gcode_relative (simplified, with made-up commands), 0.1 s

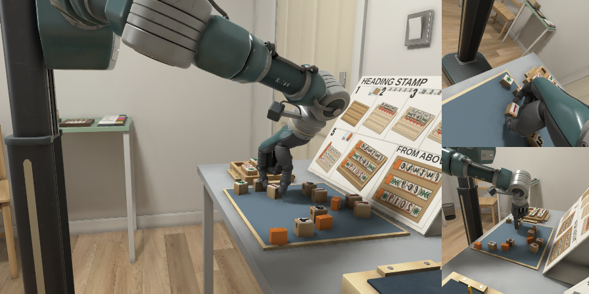R 444 -260 34, -1 -1 -100, -40 91 -1, 19, tips 15 23 124, 15 71 126, 7 43 74, -10 41 66, -21 39 60. Base. Camera 196 -936 263, 19 96 -20, 98 -19 0

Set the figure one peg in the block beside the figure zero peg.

G91 G1 X0.0 Y0.0 Z0.0 A0.0 B0.0 C0.0 S11.3
